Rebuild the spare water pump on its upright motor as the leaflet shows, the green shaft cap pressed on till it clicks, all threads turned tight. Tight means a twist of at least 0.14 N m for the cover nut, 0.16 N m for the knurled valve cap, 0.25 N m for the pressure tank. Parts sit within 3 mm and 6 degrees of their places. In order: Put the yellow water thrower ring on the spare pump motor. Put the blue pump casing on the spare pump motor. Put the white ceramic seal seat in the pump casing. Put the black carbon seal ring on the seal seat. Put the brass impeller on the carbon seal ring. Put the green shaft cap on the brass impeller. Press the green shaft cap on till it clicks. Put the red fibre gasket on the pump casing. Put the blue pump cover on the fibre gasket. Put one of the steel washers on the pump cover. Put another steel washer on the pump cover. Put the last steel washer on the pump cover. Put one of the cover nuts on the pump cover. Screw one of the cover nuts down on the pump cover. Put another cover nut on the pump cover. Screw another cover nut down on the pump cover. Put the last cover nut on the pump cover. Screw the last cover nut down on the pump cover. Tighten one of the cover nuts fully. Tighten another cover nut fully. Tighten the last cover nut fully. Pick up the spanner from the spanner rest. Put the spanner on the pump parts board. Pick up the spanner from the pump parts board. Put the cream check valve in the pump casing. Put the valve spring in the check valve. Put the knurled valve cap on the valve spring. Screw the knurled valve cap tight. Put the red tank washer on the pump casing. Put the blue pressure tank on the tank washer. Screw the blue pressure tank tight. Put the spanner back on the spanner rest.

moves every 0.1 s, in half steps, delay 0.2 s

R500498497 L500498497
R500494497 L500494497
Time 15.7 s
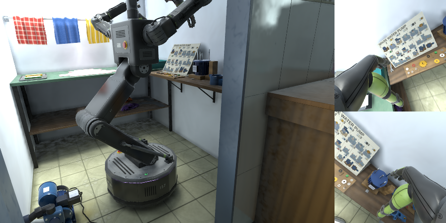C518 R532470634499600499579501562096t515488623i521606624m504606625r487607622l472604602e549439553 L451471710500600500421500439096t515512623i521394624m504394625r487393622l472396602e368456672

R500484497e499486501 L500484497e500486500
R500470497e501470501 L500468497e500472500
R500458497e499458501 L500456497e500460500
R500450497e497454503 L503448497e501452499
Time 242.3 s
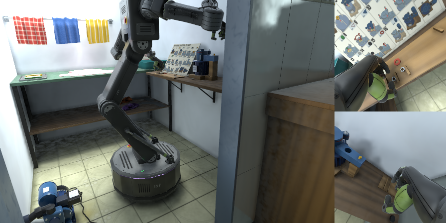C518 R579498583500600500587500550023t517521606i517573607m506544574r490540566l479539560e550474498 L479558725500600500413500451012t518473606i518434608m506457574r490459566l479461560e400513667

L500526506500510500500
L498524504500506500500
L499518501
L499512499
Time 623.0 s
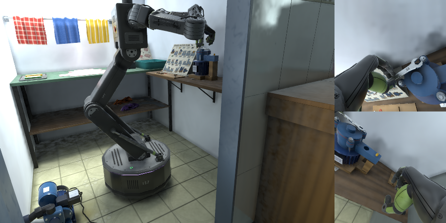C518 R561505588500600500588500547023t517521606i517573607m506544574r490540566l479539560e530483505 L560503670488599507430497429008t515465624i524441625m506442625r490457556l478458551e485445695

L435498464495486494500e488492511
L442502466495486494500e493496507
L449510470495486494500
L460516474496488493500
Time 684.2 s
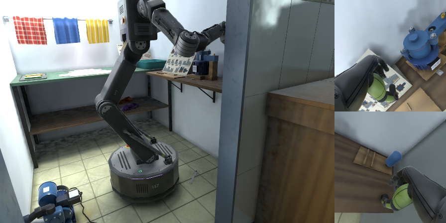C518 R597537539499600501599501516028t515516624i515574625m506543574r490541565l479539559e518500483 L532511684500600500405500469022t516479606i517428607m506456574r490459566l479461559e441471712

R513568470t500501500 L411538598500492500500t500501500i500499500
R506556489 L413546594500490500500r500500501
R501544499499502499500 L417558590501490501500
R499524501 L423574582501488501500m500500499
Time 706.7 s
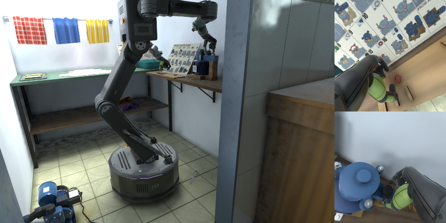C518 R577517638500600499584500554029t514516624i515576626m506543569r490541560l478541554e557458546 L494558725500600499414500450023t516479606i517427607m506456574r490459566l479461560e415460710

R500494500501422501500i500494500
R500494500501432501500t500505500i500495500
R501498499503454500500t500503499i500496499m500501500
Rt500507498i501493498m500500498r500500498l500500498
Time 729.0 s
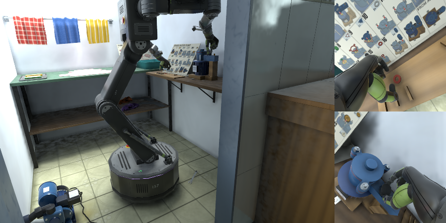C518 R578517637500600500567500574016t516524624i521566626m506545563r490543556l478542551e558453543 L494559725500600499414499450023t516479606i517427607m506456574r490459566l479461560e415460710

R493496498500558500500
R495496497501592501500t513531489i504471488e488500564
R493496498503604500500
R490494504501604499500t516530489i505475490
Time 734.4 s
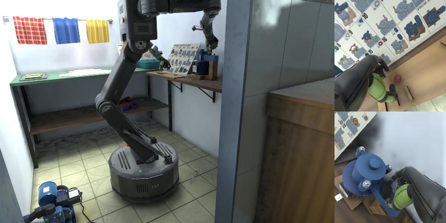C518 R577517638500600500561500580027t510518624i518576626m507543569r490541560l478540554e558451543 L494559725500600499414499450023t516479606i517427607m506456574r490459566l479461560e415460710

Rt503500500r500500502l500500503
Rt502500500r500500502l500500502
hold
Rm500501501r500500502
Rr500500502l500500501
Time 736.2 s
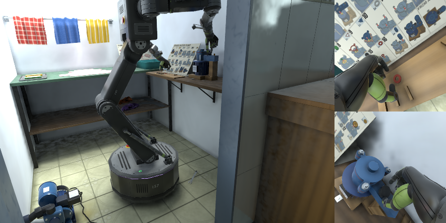C518 R577512638500600500561500580028t515517624i516576626m507544574r490540566l478539559e558446543 L494559725500600499414499450023t516479606i517427607m506456574r490459566l479461560e414460710

hold
hold
hold
R499498496
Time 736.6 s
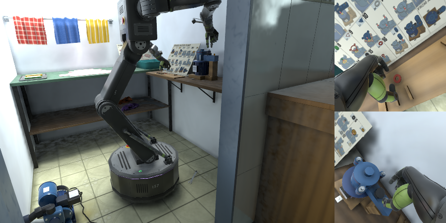C518 R577505638500600500561500580028t515517624i516576626m507544574r490540566l478539559e558444542 L494559725500600499414499450023t516479606i517427607m506456574r490459566l479461560e414460710

Re503522500
Re504546499
R499498499e503554497
Re500554503
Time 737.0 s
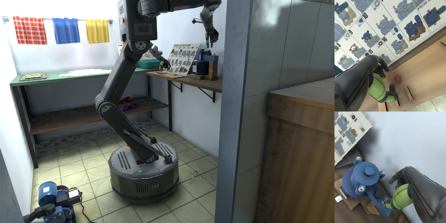C518 R577505638500600500561500580028t515517624i516576626m507544574r490540566l478539559e558448542 L494559725500600499414499450023t516479606i517427607m506456574r490459566l479461560e415460710

Re498552504
Re497548505
hold
hold
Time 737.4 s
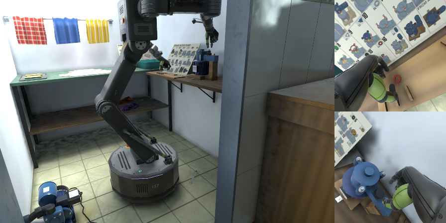C518 R577505638500600500561500580028t515517624i516576626m507544574r490540566l478539559e558460541 L494559725500600499414499450023t516479606i517427607m506456574r490459566l479461560e414460710

hold
hold
Re497520503
Re494540508
Re491552511
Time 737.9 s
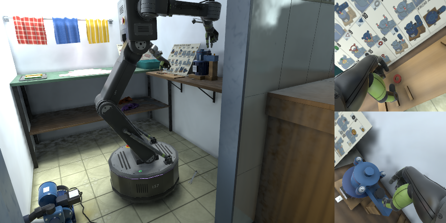C518 R577505638500600500561500580028t515517624i516576626m507544574r490540566l478539559e558462542 L494559725500600499414499450023t516479606i517427607m506456574r490459566l479461560e414460710

Re488554513
Re485554516
Re483552517
Re486538515
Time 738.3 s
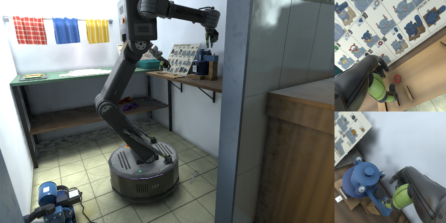C518 R577505638500600500561500580028t515517624i516576626m507544574r490540566l478539559e555473544 L494559725500600499414499450023t516479606i517427607m506456574r490459566l479461560e414460710

hold
hold
hold
Re497506505
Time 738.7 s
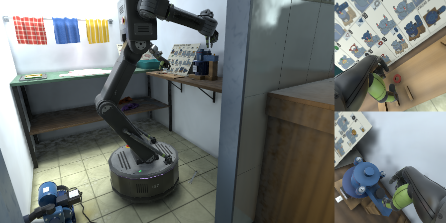C518 R577506638500600500561500580028t515517624i516576626m507544574r490540566l478539559e554478545 L494559725500600499414499450023t516479606i517427607m506456574r490459566l479461560e414460710

Re488526513
Re479544524
R496498498e473550530
Re470548532
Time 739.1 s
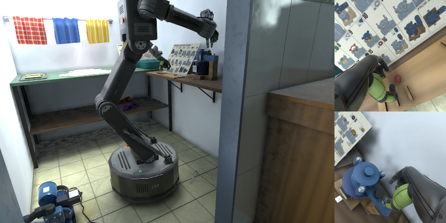C518 R577506638500600500561500580028t515517624i516576626m507544574r490540566l478539559e551483547 L494559725500600499414499450023t516479606i517427607m506456574r490459566l479461560e414460710

Re467546535
Re464544538
Re465536536
hold
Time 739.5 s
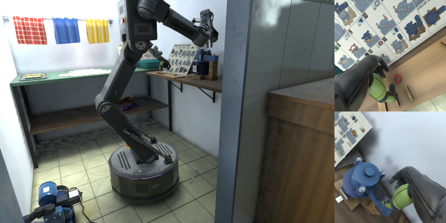C518 R577505638500600500561500580028t515517624i516576626m507544574r490540566l478539559e544493554 L494559725500600499414499450023t516479606i517427607m506456574r490459566l479461560e414460710

hold
R500498497500500500500
hold
hold
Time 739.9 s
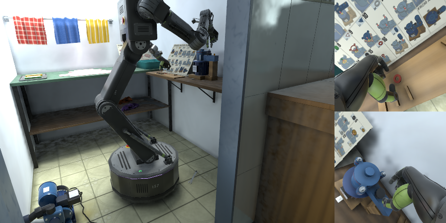C518 R577506638500600500561500580028t515517624i516576626m507544574r490540566l478539559e542495557 L494559725500600499414499450023t516479606i517427607m506456574r490459566l479461560e414460710

R498496477500504500500e507500483
R500494455500508500500e517496456
R503494428500514500500e524492428
R504492408500518500500e517498420
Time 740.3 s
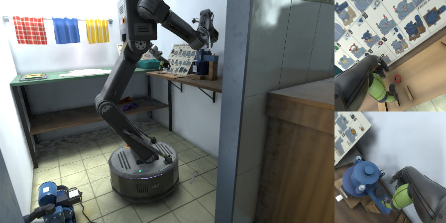C518 R577505634500600500563500578028t515517624i516576626m507544574r490540566l478539559e544495552 L494559725500600499414499450023t516479606i517427607m506456574r490459566l479461560e414460710

R503492390500522500500e505512415
R504492378501524501500
R503492374501526501500
R504490376499526501500
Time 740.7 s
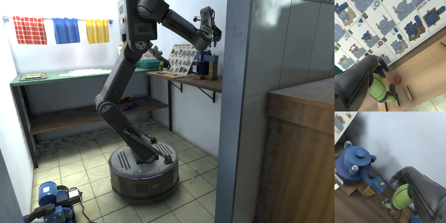C518 R578504612500600501574499567028t515517624i516576626m507544574r490540566l478539559e545497533 L494559725500600499414499450023t516479606i517427607m506456574r490459566l479461560e414460710

R503492390499524501500
R502494407499520501500
R502496431499514501500
R501496453500508500500
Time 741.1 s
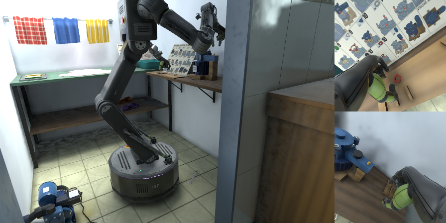C518 R579502589500600500585500553028t515517624i516576626m507544574r490540566l478539559e542499516 L494559725500600499414499450023t516479606i517427607m506456574r490459566l479461560e414460710

R500496476500504500500
hold
hold
hold
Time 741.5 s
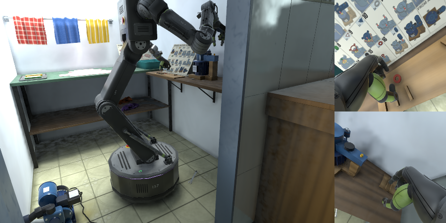C518 R579502583500600500587500550028t515517624i516576626m507544574r490540566l478539559e540499512 L494559725500600499414499450023t516479606i517427607m506456574r490459566l479461560e415460710

L500510494
L503522492503500500500
L502528493
L500526494
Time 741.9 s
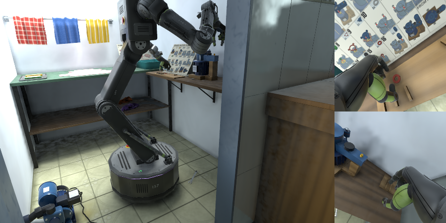C518 R579502583500600500587500550028t515517624i516576626m507544574r490540566l478539559e540499512 L494561725500600500414500450023t516479606i517427607m506456574r490459566l479461560e415462710

L499520496
L499512499
L499504499
hold
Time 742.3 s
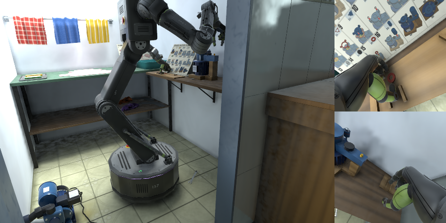C518 R579502583500600500587500550028t515517624i516576626m507544574r490540566l478539559e541499512 L494566724500600500414500450023t516480606i517428607m506456574r490459566l479461560e417466710

Li499499501
Lt501495500i500504501
hold
hold
Li500504501
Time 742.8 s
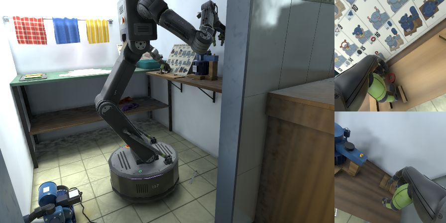C518 R579502583500600500587500550028t515517624i516576626m507544574r490540566l478539559e541499512 L495566724500600500414500450018t517476606i517430607m506456574r490459566l479461560e417466710

Lt500498501i500504501
Li500504501
Lt500497501i500504501
Lt500497500i500504501
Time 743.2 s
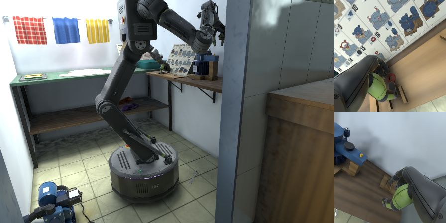C518 R579502583500600500587500550028t515517624i516576626m507544574r490540566l478539559e541499512 L495566724500600500414500450014t517474606i517434607m506456574r490459566l479461560e417466710

Lt501496500i501504501
Lt500499500i500500501
Lt500499499i500502499m500500499r500500499l500500499
Lt500498499m500500497r500500497l500500497
Lt500497499i500504499l501500497
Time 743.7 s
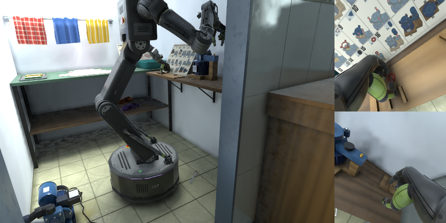C518 R579502583500600500587500550028t515517624i516576626m507544574r490540566l478539559e541499512 L495566724500600500414500450011t517472607i518436608m506456574r490459566l479461560e417466710

Lm500500497r500500497
Lm500500497r499500497l501500498
hold
Lm500500497r500500497l500500498
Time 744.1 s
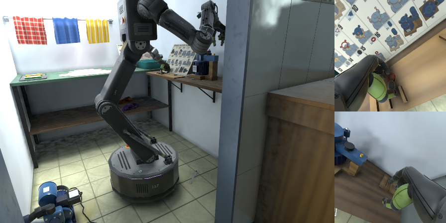C518 R579502583500600500587500550028t515517624i516576626m507544574r490540566l478539559e541499512 L495566724500600500414500450011t517472607i518436607m506456570r490460563l479461557e417466710

L497502497
L497496497
L497486497r500499499l500499499
L499474499
L499468499
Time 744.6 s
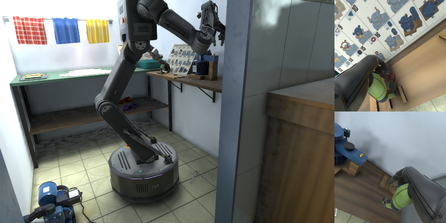C518 R579502583500600500587500550028t515517624i516576626m507544574r490540566l478539559e541499512 L494565724500600500414500450010t517472607i518436608m506456567r490460560l479461555e416465710

L497478497
hold
hold
hold
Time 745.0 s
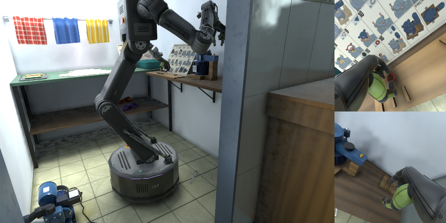C518 R579502583500600500587500550028t515517624i516576626m507544574r490540566l478539559e541499512 L494561724500600500414500450010t517472607i518436608m506456567r490459559l479460554e415462710

L500476497
L503454495
L512434487
L521426476500502500500
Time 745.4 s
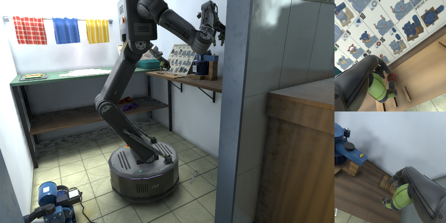C518 R579502583500600500587500550028t515517624i516576626m507544574r490540566l478539559e541499512 L495557724500600500414500450010t517472607i518436608m506456567r490459559l479460554e414460710

L531416469500504500500
L538410461499506499500
L544408456499506499500
L547412453499506501500
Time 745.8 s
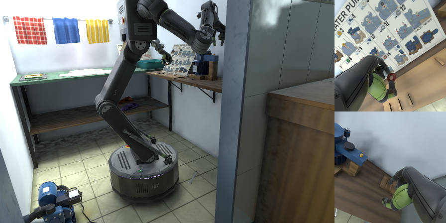C518 R579502583500600500587500550028t515517624i516576626m507544574r490540566l478539559e541499512 L501539718500600500412501452010t517472607i518436608m506456567r490459559l479460554e412454710

L553422445499506501500
L556430437500506500500
L562442428500506500500e555540513
L565452426
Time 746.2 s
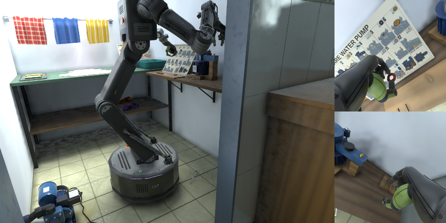C518 R579502583500600500587500550028t515517624i516576626m507544574r490540566l478539559e541499512 L512523707500600500410500456010t517472607i518436608m506456567r490459559l479460554e416457711

L568458423500504500500
L568466420500504500500
L568468420500504500500
L568468420500504500500
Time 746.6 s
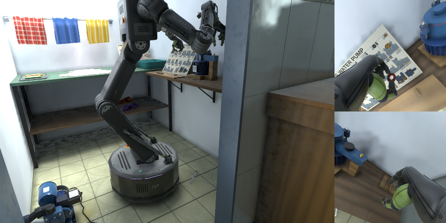C518 R579502583500600500587500550028t515517624i516576626m507544574r490540566l478539559e541499512 L528513689500600500409500459010t517472607i518436608m506456567r490459559l479460554e433468713

L568466420e611526484
L568466420500504500500
L568468420
L567470422500504500500
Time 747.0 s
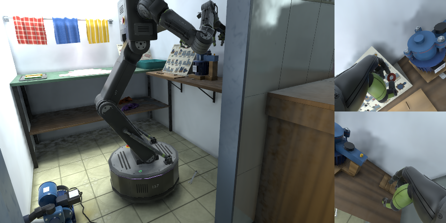C518 R579502583500600500587500550028t515517624i516576626m507544574r490540566l478539559e541499512 L541507674500600500408500461010t517472607i518436608m506456567r490459559l479460554e457474709

L565472423
L562478426500504497500
L556490431e576496453
L553498436
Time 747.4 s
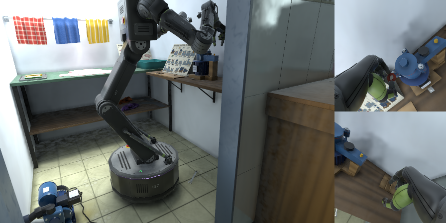C518 R579502582500600500587500550028t515517624i516576626m507544574r490540566l478539559e541499512 L556502658500600500407500463010t517472607i518436608m506456567r490459559l479460554e478476700

L552502438
L550506439
L550508439500502500500
L549508440
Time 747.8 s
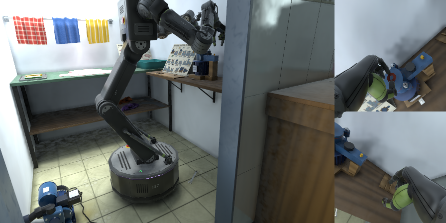C518 R579502582500600500587500550028t515517624i516576626m507544574r490540566l478539559e540499512 L567503644500600500407500464010t517472607i518436608m506456567r490459559l479460554e492475689

L549508440
L549508440
L544514447e536496447
L535520458e526496458
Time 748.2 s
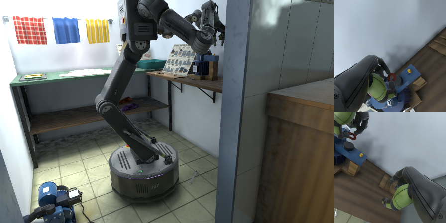C518 R579502582500600500587500550028t515517624i516576626m507544574r490540566l478539559e540499512 L579505631499600500406499465010t517472607i518436608m506456567r490459559l479460554e502475676

L518530476
L505534493
L496522501
L497504503
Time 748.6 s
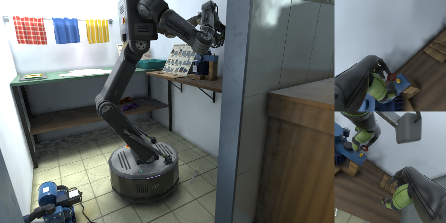C518 R579502582500600500587500550028t515517624i516576626m507544574r490540566l478539559e541499512 L584511625499600500406499465010t517472607i518436608m506456567r490459559l479460554e506476670

hold
L497498500
hold
hold
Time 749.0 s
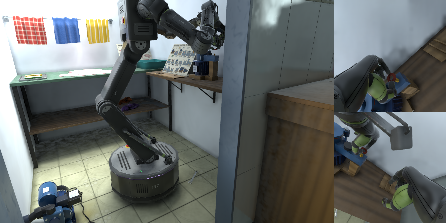C518 R579502582500600500587500550028t515517624i516576626m507544574r490540566l478539559e540499512 L584512625500600500406500465010t517472607i518436608m506456567r490459559l479460554e506477670

L496498504
hold
hold
L496498501
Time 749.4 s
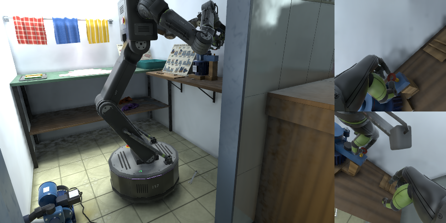C518 R579502582500600500587500550028t515517624i516576626m507544574r490540566l478539559e540499512 L584512625500600500406500465010t517472607i518436608m506456567r490459559l479460554e505477670

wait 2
L497502503495500494500
L496506504488502489500
L494508505484500488500
L495508507484500488500
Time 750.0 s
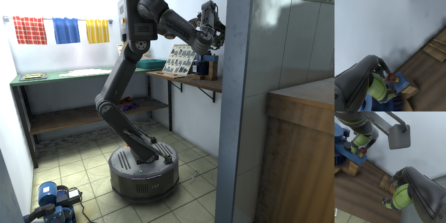C518 R579502582500600500587500550028t515517624i516576626m507544574r490540566l478539559e540499512 L583513625502600497406501465010t517472607i518436608m506456567r490459559l479460554e503479672

L496514504489500491500
L497516500
L499510499
hold
